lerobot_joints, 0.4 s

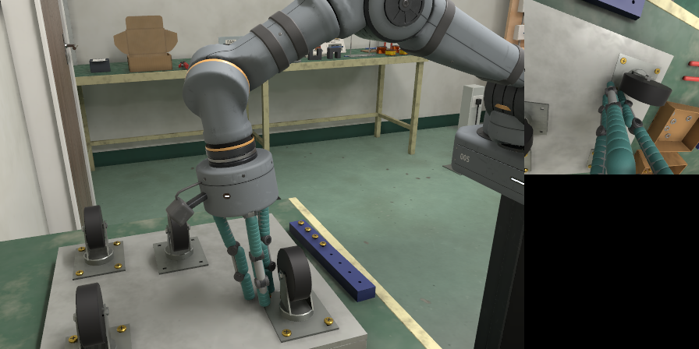R joints -45 47 55 65 -18 80 93, 606 119 828, -14 8 -99, -86 48 16, 19. Torso joints 695. Base. Camera 754 651 1215, -26 -90 -36, -96 29 -2
{"j1.pos": -45.0, "j2.pos": 46.8, "j3.pos": 55.5, "j4.pos": 64.7, "j5.pos": -18.4, "j6.pos": 80.2, "j7.pos": 92.7, "grip.pos": 15, "t1.pos": 694.8, "forward.pos": 0.0, "left.pos": 0.0, "turn_left.pos": 0.0}

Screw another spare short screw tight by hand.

{"j1.pos": -40.8, "j2.pos": 36.1, "j3.pos": 55.5, "j4.pos": 64.9, "j5.pos": -25.5, "j6.pos": 81.4, "j7.pos": 55.3, "grip.pos": 15, "t1.pos": 695.3, "forward.pos": 0.0, "left.pos": -0.1, "turn_left.pos": 0.0}
